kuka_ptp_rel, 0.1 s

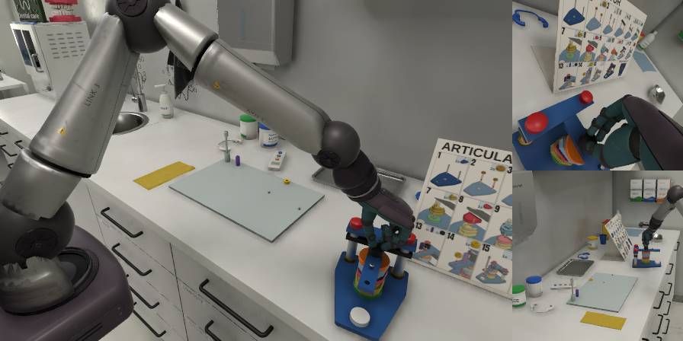R joints 7 40 -47 95 51 24 -26, 495 -378 147, 0 1 -100, 61 -79 -1, 6, tips 15 36 125, 24 57 125, 6 56 125, -10 40 66, -21 39 59. Torso joints 680. Base. Camera -4 -484 549, 68 56 -48, 63 -77 -1

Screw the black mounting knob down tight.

PTP_REL {A1 -3.07, A2 4.52, A3 -5.20, A4 -1.43, A5 -1.15, A6 3.93, A7 10.24}
GRIP(0.0)
SET_index({index_x 0.0, index_y -1.3, index_z -0.3})
